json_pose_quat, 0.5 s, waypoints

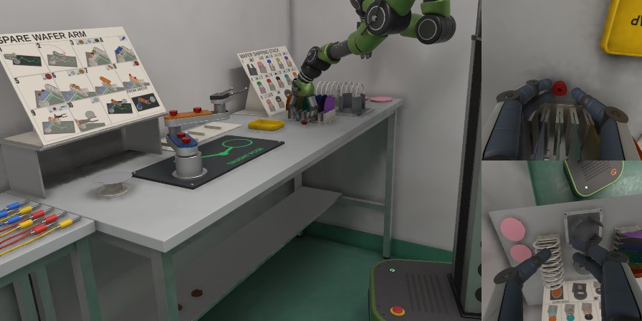R 263 -463 229, 0 0 -100, 37 93 0, 31, tips 0 -25 145, 12 24 146, -12 24 147. L 502 -175 24, 0 0 -100, 93 -36 0, 29, tips 0 24 145, 12 -23 147, -12 -23 147. Base. Camera 299 1546 403, 25 -92 -30, -97 -24 -6
{"right": {"position": [0.263, -0.463, 0.229], "rotation": [0.001, 0.187, 0.982, 0.001], "gripper": 0.031, "thumb": [0.000, -0.025, 0.145], "index": [0.012, 0.024, 0.146], "middle": [-0.012, 0.024, 0.147]}, "left": {"position": [0.502, -0.175, 0.024], "rotation": [0.001, 0.824, 0.567, 0.000], "gripper": 0.029, "thumb": [0.000, 0.024, 0.145], "index": [0.012, -0.023, 0.147], "middle": [-0.012, -0.023, 0.147]}, "base": [0.000, 0.000, 0.000]}

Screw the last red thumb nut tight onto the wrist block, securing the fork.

{"right": {"rotation": [0.002, 0.187, 0.982, 0.001], "index": [0.012, 0.024, 0.147]}, "left": {"position": [0.502, -0.175, 0.014], "rotation": [0.001, 0.824, 0.566, 0.000], "gripper": 0.028, "thumb": [0.000, 0.022, 0.145], "index": [0.012, -0.020, 0.147], "middle": [-0.012, -0.020, 0.147]}}
